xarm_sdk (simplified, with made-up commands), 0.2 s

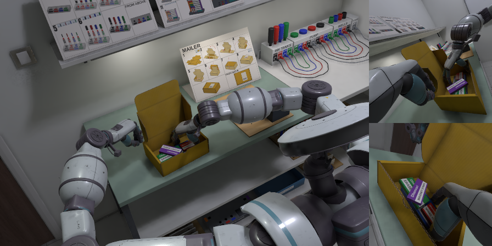R 786 116 822, 1 -1 -100, 87 50 1, 107, tips 21 -6 153, 30 122 154, 6 121 154. L 805 328 955, 20 -36 -91, -52 75 -41, 0, tips 21 -50 152, 30 -65 155, 6 -63 154. Base. Camera -228 524 1879, 71 -29 -64, -46 -88 -11
right.set_servo_cartesian([785.9, 116.3, 822.4, 179.6, 0.5, 119.8])
right.set_gripper_position(765)
right.move_thumb(21.4, -5.9, 152.6)
right.move_index(30.1, 121.8, 154.4)
right.move_middle(5.7, 121.3, 154.4)
left.set_servo_cartesian([805.0, 328.5, 955.2, -155.9, -2.1, -146.3])
left.set_gripper_position(0)
left.move_thumb(20.6, -49.8, 152.4)
left.move_index(29.9, -64.6, 154.6)
left.move_middle(6.0, -63.2, 154.1)
base.move(0.0, 0.0, 0.0)

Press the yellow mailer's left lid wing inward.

right.set_servo_cartesian([786.0, 115.9, 814.4, 181.5, 0.2, 120.0])
right.set_gripper_position(777)
right.move_thumb(21.3, -5.9, 152.6)
right.move_index(30.1, 122.5, 154.4)
right.move_middle(5.8, 125.1, 155.4)
left.set_servo_cartesian([808.4, 306.1, 955.7, -154.7, -0.4, -141.8])
left.move_thumb(21.1, -51.8, 151.4)
left.move_index(29.7, -62.4, 153.9)
